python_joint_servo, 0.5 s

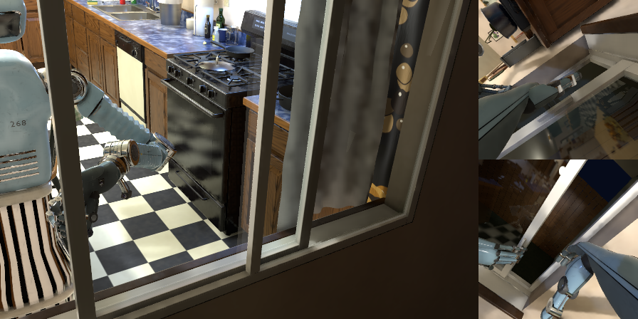R joints 105 68 -54 133 80 -99 87, 425 -84 1276, 0 1 -100, 100 0 0, 108, tips 16 23 126, 25 155 127, 7 155 127, -11 156 122, -28 156 103. L joints 17 47 -13 129 43 -32 -73, 544 107 1131, 98 17 -10, -17 98 1, 33, tips 104 -97 70, 25 -147 126, 6 -147 126, -11 -146 122, -31 -161 98. Torso joints 453. Camera 1361 -89 1680, -75 49 -44, 52 85 6
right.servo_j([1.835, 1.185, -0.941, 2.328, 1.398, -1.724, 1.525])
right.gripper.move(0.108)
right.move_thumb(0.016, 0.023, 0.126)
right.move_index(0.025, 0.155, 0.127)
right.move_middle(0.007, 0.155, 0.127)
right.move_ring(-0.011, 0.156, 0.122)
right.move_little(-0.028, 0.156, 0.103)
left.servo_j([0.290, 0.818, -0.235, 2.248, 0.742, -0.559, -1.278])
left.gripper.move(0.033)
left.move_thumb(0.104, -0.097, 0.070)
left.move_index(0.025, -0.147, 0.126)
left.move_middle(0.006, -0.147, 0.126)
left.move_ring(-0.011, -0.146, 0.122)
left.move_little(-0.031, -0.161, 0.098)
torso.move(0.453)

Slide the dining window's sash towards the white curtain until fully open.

right.servo_j([1.843, 1.170, -0.946, 2.324, 1.396, -1.733, 1.533])
left.servo_j([0.063, 1.174, -0.084, 2.162, 1.039, -0.240, -1.357])
left.gripper.move(0.012)
left.move_index(0.025, -0.133, 0.129)
left.move_middle(0.006, -0.133, 0.128)
left.move_ring(-0.012, -0.131, 0.124)
